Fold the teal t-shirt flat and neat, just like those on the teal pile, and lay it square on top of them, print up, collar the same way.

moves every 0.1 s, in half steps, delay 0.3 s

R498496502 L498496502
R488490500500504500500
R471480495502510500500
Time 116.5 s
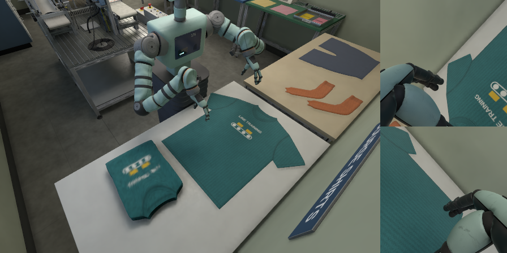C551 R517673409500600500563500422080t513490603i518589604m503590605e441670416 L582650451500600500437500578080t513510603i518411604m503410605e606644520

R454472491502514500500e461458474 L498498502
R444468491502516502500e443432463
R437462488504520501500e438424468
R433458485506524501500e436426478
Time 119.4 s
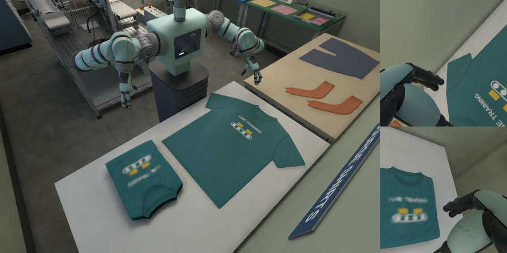C551 R443632391503599517483517403080t513492604i518587605m503589605e383616432 L583652452500600500437500578080t513508604i518413605m503412605e607644522

R536546496496482499500t500510501i500497500m500497500 L520534533t500489501i500502500m500502500
R538550496496482499500t500500499i500504499m500498500 L520536533t500500499i500497499m500504500
R540554497496482499500t500500499i500503499m500496500 L522540535t500501499i500497498
R542558497495480497500t500497499i500504498m500496500 L522544537t500504499i500494498m500504500
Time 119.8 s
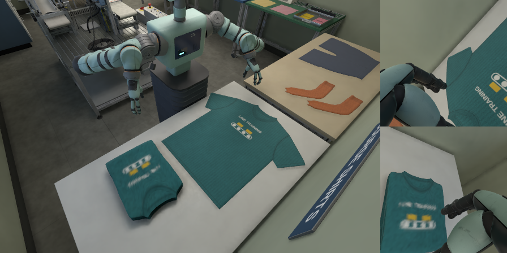C551 R450641390502599515494515401074t513497605i518581607m503586606e384619430 L586658457500600500437500578072t513502605i518420607m503415606e609648531

R542562495495478497500t500500499e516554485 L522548537t500500499i500495498m500504500e477548557
R542566495495478497500t500502500i500498499m500496500e518566487 L520550537t500498500i500496498m500504500e473548557
R542570495493476497500t500503500i500497500m500496500e523572490 L520552537t500497500i500500499m500504500
R540572495493476497500t500503500i500496500m500496500e524584498 L522556535t500491501i500498500
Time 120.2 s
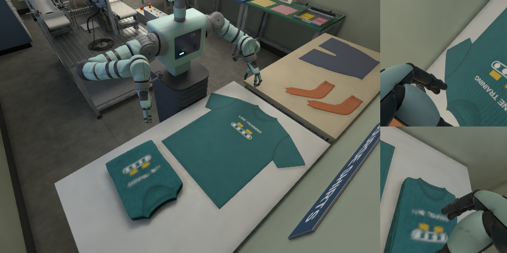C551 R459654389500599512508512401070t513499605i518582606m503583606e387624427 L591667465500600500437500578067t513500605i517422607m504419606e606656543

R536574496493478497500t500504500i500495500m500495500e527588506 L520558533t500497500i500494498
R534576498495478497500m500496500e525588514 L517558532t500498500i501498498m500503500
R532576499496476499500t500504500i500496500m500495500e524584520 L517560530t500499500i501503498m500504500
R530576497494476499500i500498500m500499500 L516558526t500498500m500504500
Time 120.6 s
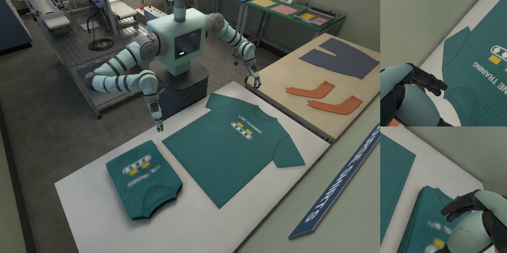C551 R468670387499600509526509404064t513502605i518579606m504578606e392639424 L596680472500600500437500578061t513497605i517423607m504423606e600666556

R526576498493478497500t500512499i500492500m500496499 L514558522t500497500i500507499m500504500
R520574499495480497500t500502500i500498500m500497500 L512558520t500494499i499500500
R516572499496480499500t500505500i500497500m500497500 L509558519t501483498i499507501m500507499
R514568500496480499500t500496500m500499500 L507554515t500501500i500501500m500501500
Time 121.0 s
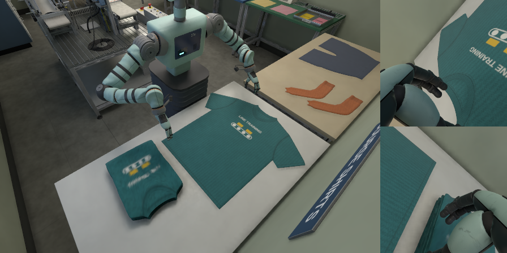C551 R476687386499600505543505410055t513506605i517574605m504573606e397657428 L600694478500600500437500578055t513494605i518424606m504427606e594670568

R510564500496482499500 L504550512t500504500i500503500
R506560499496484499500t500497500 L503548508
R504554499496490499500 L503544506
R502548502 L501538506
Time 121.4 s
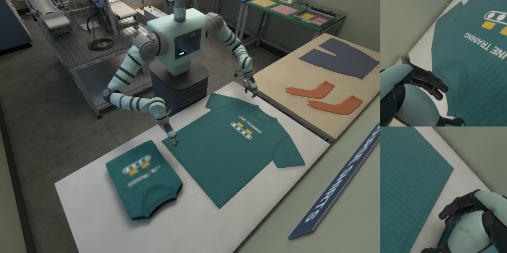C551 R480703385499600502557502418046t513511604i517570605m504570605e399666433 L602707482500600500437500578040t514483604i517429606m504432605e589673574

R500542502 L501532504
R500536502 L500528502
R500524502 L498520502
hold
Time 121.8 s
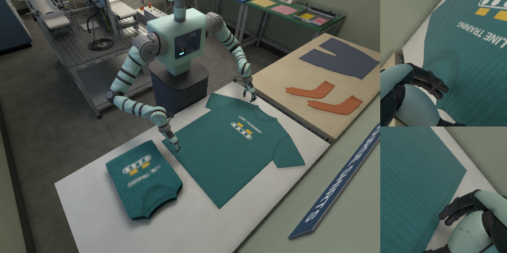C551 R481715385500600500563500422049t513508604i517570605m504570605e401671437 L603716483500600500437500578049t513491604i517429606m504430606e586675576

hold
hold
hold
hold
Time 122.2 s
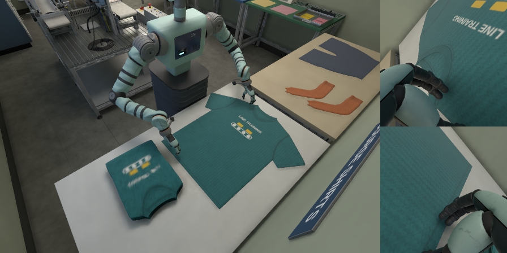C551 R482722385500600500563500422049t513508604i517570605m504570605e403673439 L603722483500600500437500578049t513492604i517429606m504430606e584677576

R498494502 L500494502
hold
L498494502
R498496502
hold
L498498502
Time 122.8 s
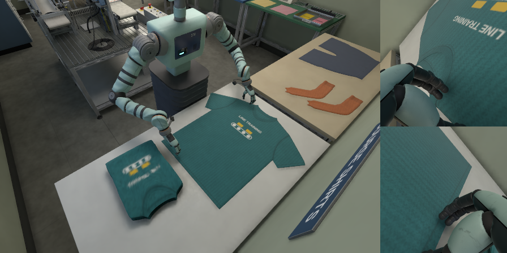C551 R482722385500600500563500422049t513508604i517570605m504570605e402673439 L603722483500600500437500578049t513492604i517429606m504430606e584677576

R500504502 L498506502
R500514502 L500514502
R500516502 L500516502
R498512502 L498512502
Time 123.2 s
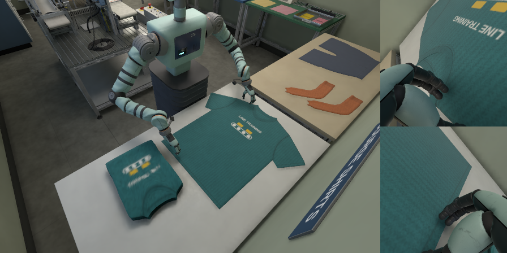C551 R481722385500600500563500422049t513508604i517570605m504570605e402673439 L603722484500600500437500578049t513492604i517429606m504430606e584677576

R498508502 L498508502
R498506500 L498508500
R498504500 L498506500
R500502500 L500502502
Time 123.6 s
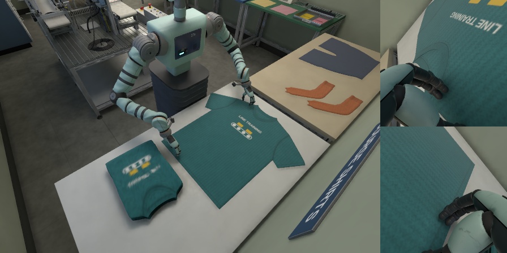C551 R482726385500600500563500422049t513508604i517570605m504570605e403674440 L603726484500600500437500578049t513492604i517429606m504430606e583677576

R500500502 L500500502
hold
R498498502
Li501500499
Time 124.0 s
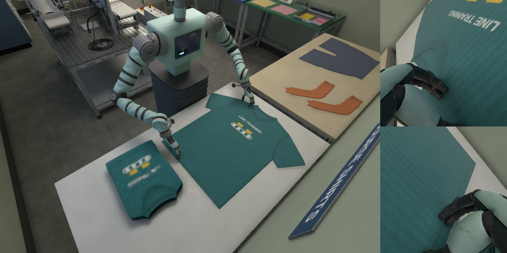C551 R481727385500600500563500422049t513508604i517570605m504570605e404675440 L603727484500600500437500578049t513492604i517429606m504430606e583678576

Lm500499499
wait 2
Li500501500
L498498502
R500500502i501500500 L498500502m499499501
hold
R498500502m500501501
L500502500i499501501
hold
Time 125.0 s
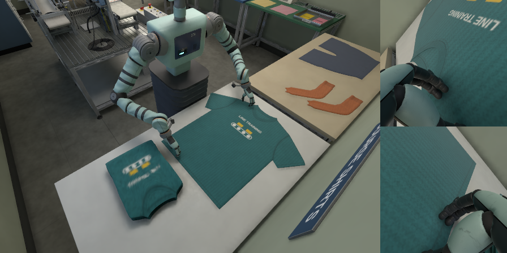C551 R481727385500600499563500422049t513508604i518570605m504570605e404675440 L603727484500600500437500578049t513492604i518430605m503429605e582678576

R500502500 Lm500499501
Rm499500500 L500502502
hold
Ri499500500 L500502502500500500500
R500502502500500498500 L500502502498500498500i500500499
R500500502497500496500t500504500i500498500m500499500 L500502502498500498500t500497500i500501500m500501500
Rt501512499i500493499m500496499 Lt500489499i500505499m500504499
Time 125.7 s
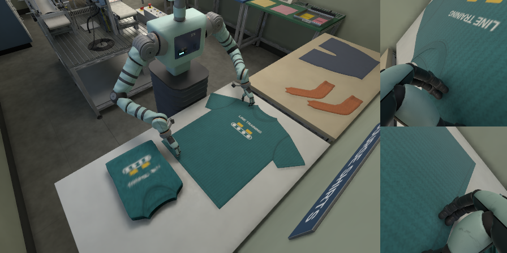C551 R481727385500600499563499422049t513508604i518570605m503570605e404675440 L603727484500600500437501578049t513492604i517430606m503430605e582678576

Rt501519498i500488499m501493499 Lt500482498i500510499m500506499
R500502500t501520497i500488499m500493499 Lt501482498i500511499m500506499
Rt501511498m500494499 Lt500489498m500506499
Rt500504500m500495500 Lt500496500m500505500
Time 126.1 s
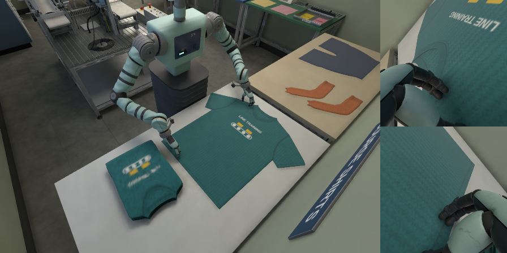C551 R481727385502600498563498422046t512510604i518568605m503569605e403675441 L603727484501600498437502578046t513490604i517431605m503431605e582678577

Rt500498501i500498500 Lt499501501i500502500
Rt500497501i500499500 Lt499503501i500501500
Rt499495501i500501500 Lt499505501i500499500m500500501
Rt499491502i500505501m500502501 Lt499508502i500497501m500498501
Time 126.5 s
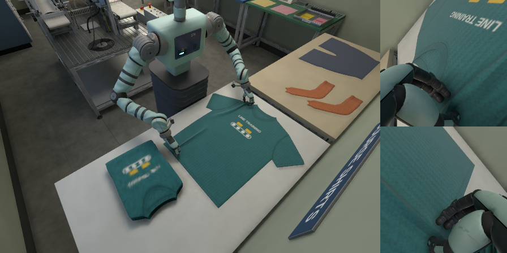C551 R482728385502600498563498422020t514527602i518558604m503562604e403675441 L603728484501600498437502578022t514474602i517440604m503438604e582678577

Rt499490502i500507501m500504501 Lt499510502i500495501m500497501
Rt499490501 Lt500509501
Rt500490500i500505500m500504500 Lt500509500i501496500m500498500
Rt500491500 Lt500508500m500498500
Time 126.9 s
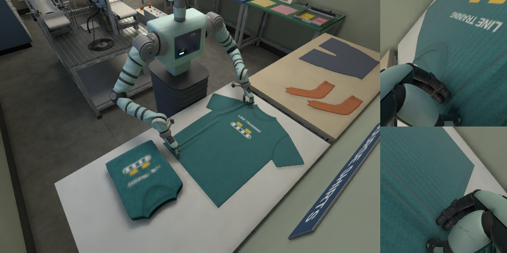C551 R482727385502600498563497422025t513523604i518559605m503561605e403675441 L603727484501600498437502578026t513478604i517440605m503438605e582678577

Rm500502500 Lt500507500i501497500
Rt500499501i500498500m500498500 Lt500501500i500501500m500501500
Rt501508500i500495500 Lt500493500i499504500m500503500
Rt501519497i500488498m500494499 Lt501483498i499510499m500506499
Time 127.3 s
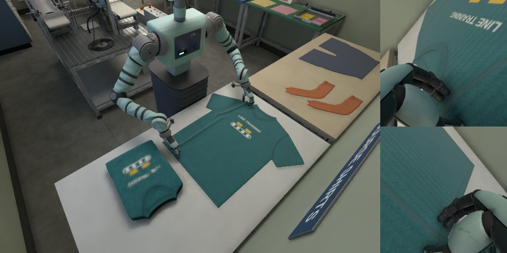C551 R481727385502600498563498422038t513515604i518565605m503565605e403675441 L603727484501600498437502578037t513485604i518436605m503436605e582678577

Rt503529492i499483496m500491498 Lt502475494i499515497m500508498
Rt502525492i499485496m500491498 Lt502475492i500516496m500509497
Rt501512496i500491498 Lt501486495i500510497m500507498
Rt499500501i500498500m500497500 Lt500499501i500503500m500503500
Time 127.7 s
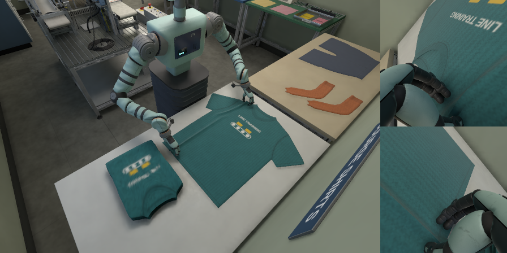C551 R481727385501600498563498422023t513524603i518557604m504561604e403675441 L603727484501600498437502578024t513477604i517441605m503439605e582678577

Rt499498502m500499501 Lt499503502i500501500m500501501
Rt499496502i500501501m500500501 Lt499506503i500499501m500499502
Rt499490502i500504501m500502501 Lt499510503i500496501m500497501
Rt499487503i501507502m500503501 Lt499513503i500493502m500496502
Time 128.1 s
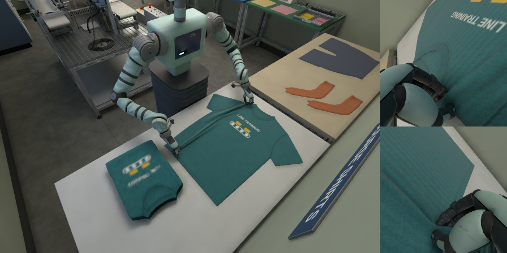C551 R482728385502600498563498422005t514536601i517551603m504555603e403675441 L603728484501600498437502578004t514464600i517449603m503446603e582678577

Rt499487502m500503501 Lt499511502m500496501
Rt499489502i501506501m500503501 Lt499510501i500494501m500497501
Rt499491502 Lt500508501i501495501m500497501
Rt500501500i499500500 Lt500504501i501498501m500500501
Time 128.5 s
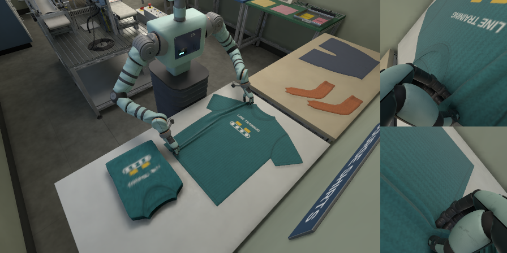C551 R481728385502600498563497422016t513527603i518555605m504556604e403675441 L603728484501600498437502578016t513474604i517446605m503444605e582678577

Rt501509499i499495499m500498500 Lt500496500i500501500m500501500
Rt502517496i499490498m500495499 Lt501487498i500507499m500504499
Rt502521493i500487496m500493498 Lt502480495i499511497m500506498
Rt502523490i500485495m500492497 Lt503474490i499516494m500509497
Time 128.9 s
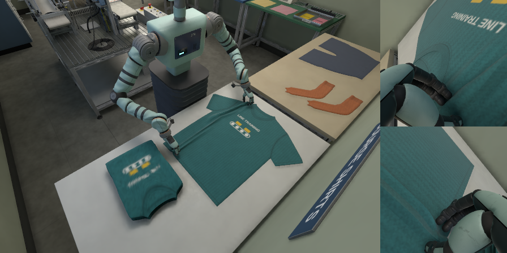C551 R481727385502600498563498422024t512521604i518558605m504558605e403675441 L603727484501600498437502578025t513480604i518442606m503442606e582678577

Rt501515493m500494498 Li499513495m500508497
Rt501510496i500491497m500496499 Lt501489496i500509497m500504499
Rt501515493i499488496m500495499 L498498502t501487494i500511496m500504499
hold
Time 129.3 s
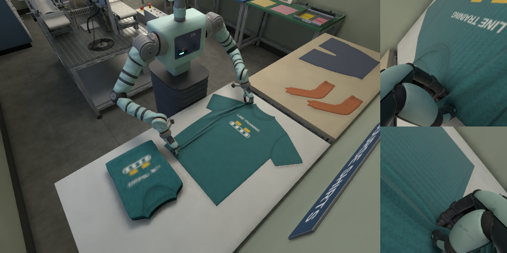C551 R482728385502600498563498422002t514536601i518550603m503552603e403675441 L603728484501600498437502578002t514464601i517450603m503448603e582678577

Rt502519491i499485494m500493498 Lt502481490i499515494m501507498
Rt502520490i500484494
Rt502521489i500483493m501493497 Lt502479489i500517493m501507497
Rt502522489i499482493m501492497 Li501518493m500507497
Ri497482492 Lt503478488
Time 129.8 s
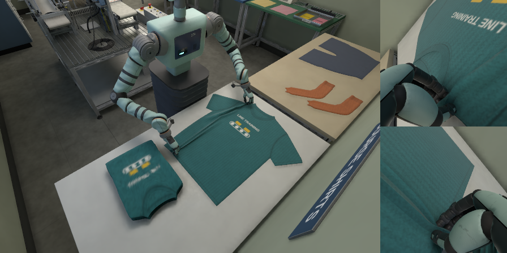C551 R482728385502600498563497422001t514536601i517550604m503550604e403675441 L603728484501600498437502578001t514464601i516450604m504450604e582678577

Rt501523488m500491497 Lm500508497
Rt501524487m500491496 Lt502477488i500518492
Ri499481491
Li501519492
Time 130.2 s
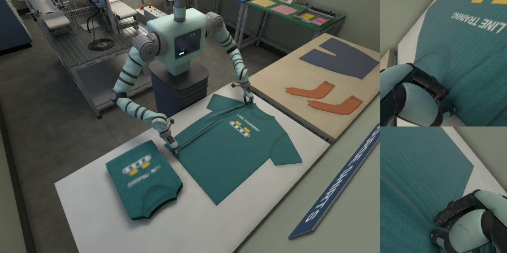C551 R481728385502600498563497422001t516535602i521549604m504550604e403675441 L603728484501600498437502578001t514464602i517451604m504451603e582678577

hold
Lm500508497
Lt503476487
Li501519491
Lm500508496
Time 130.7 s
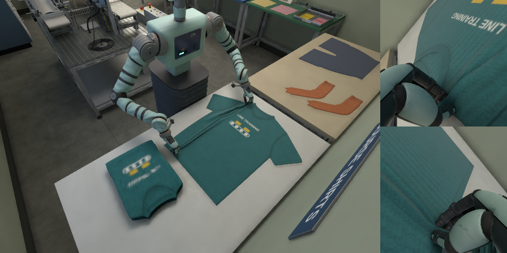C551 R481728385502600498563497422001t514536602i518549605m503549604e403675441 L603727484501600498437502578000t514464602i515451605m504452604e582678577

Lt503475487i500520491
hold
hold
Lt501475486m500509496
R498498500 L500498500
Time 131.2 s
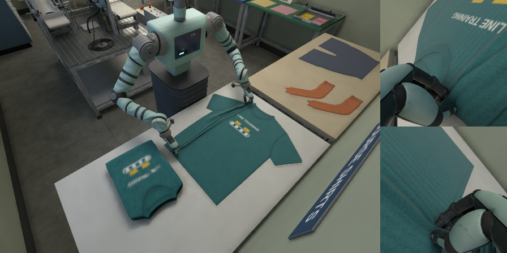C551 R481728385502600498563497422001t514536602i518549605m503549604e403675441 L603727484502600498437502578000t515464603i519451605m504452604e582678577

R498490500502500502500 L500492500502500502500t501474486
R498482500505500503500 L502484500505500503500
R500474498 L502474500502500502500
R501466496 L504468497i496520490
R504460497 L503462495
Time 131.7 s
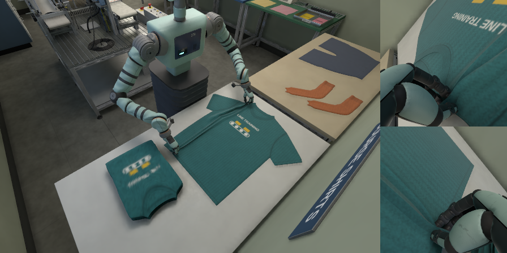C551 R481726385501600499563499422001t514536602i518549605m503549604e403675441 L603727484501600499437501578000t516464603i520451605m503452604e582678576

R505458495 L503456495
R507452493 L507452495
R507448491 L509448492
R509446490 L508446488e526480486
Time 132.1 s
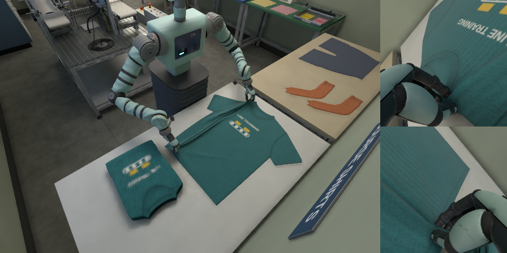C551 R482719384500600500563500422001t514536602i518549605m503549604e402672438 L604720483500600500437500578000t516464603i520451605m503452604e585677576

R509444490 L508444488
R508444488 L509444490
R508450488 L509450490
R507456493 L509456490
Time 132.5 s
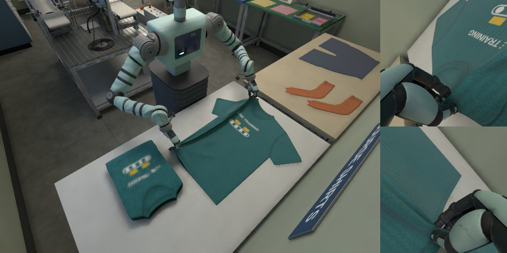C551 R484708382500600500563500422001t514536602i518549605m503549604e403669433 L606709480500600500437500578000t516464603i520451605m503452604e589673573

R505464495 L507464493
R502480498 L502480498
hold
R498496502 L498496502
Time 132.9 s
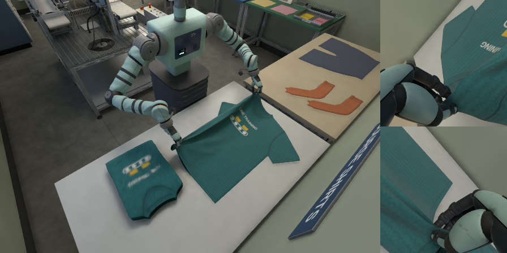C551 R486699379500600500563500422001t514536602i518549605m503549604e404664428 L608698478500600500437500578000t516464603i520451605m503452604e594669570

hold
hold
hold
hold
hold
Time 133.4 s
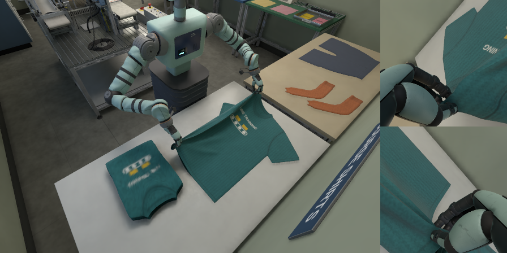C551 R486697379500600500563500422001t514536602i518549605m503549604e404663426 L608697478500600500437500578000t516464603i520451605m503452604e595669569

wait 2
R502488498e506504497 L502488500
R503478495 L506478497
R505472493 L507472495
R507468491 L507468493
R508464488 L509464490
R508460488 L511462490
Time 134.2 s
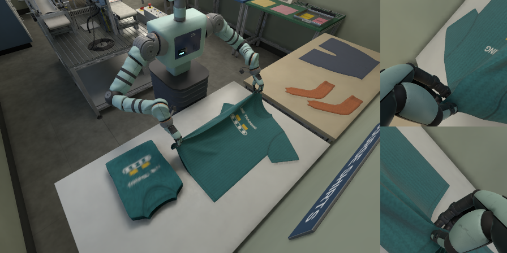C551 R487695378500600500563500422001t514536602i518549605m503549604e405663426 L609695477500600500437500578000t516464603i520451605m503452604e596668568

R508458488 L511458490
R508456488m501491496 L510456488
R510454488 L510454488
R510452488 L512454488
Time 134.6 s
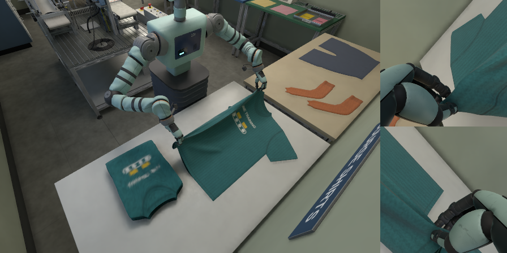C551 R488689376500600500563500422001t514536602i518549605m503549604e407659421 L610689475500600500437500578000t516464603i520451605m503452604e600665565

R510452486 L512454488
R510454486 L512452488
R508454487 L511454490
R508454487e519482481 L511456490
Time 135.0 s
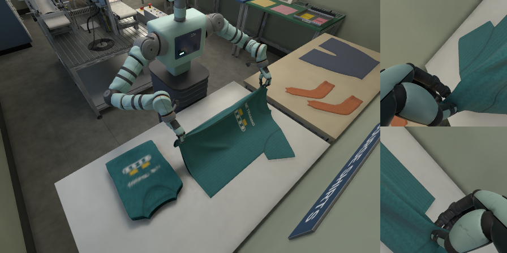C551 R491678372500600500563500422001t514535602i518549605m504549604e409654416 L613679472500600500437500578000t516464603i520451605m503452604e604659560

R508458488e519486483 L511456490
R509460490 L511458490
R507462491 L509464490
R507466491 L507468493e505488481
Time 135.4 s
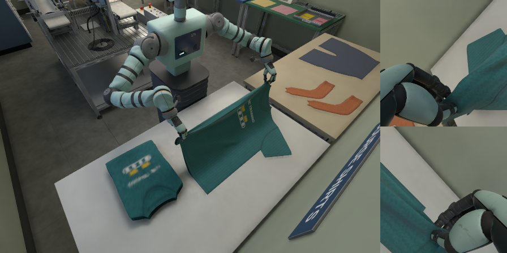C551 R493670369500600500563500422001t514535602i518549605m504549604e413649412 L616670469500600500437500578000t516464603i520451605m503452604e608654556

R505470493 L507470495
R503476495 L505474495
R502486500
R500492502 L500494502m501510495
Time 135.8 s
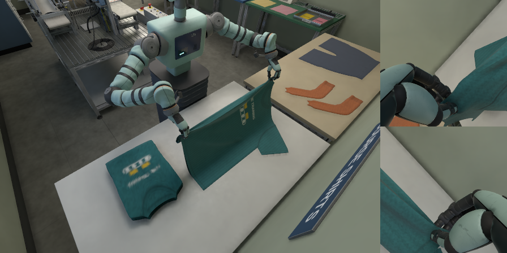C551 R495661366500600500563500422001t515535602i518549605m504549604e416644408 L618661466500600500437500578000t516464603i520451605m503452604e610649552

hold
L498496502
Lt501474485
hold
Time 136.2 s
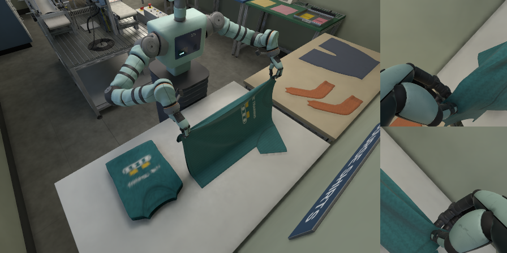C551 R496658365500600500563500422001t515535602i518549605m504549604e417643407 L619658465500600500437500578000t516464603i520451605m503452604e611647550

hold
hold
hold
hold
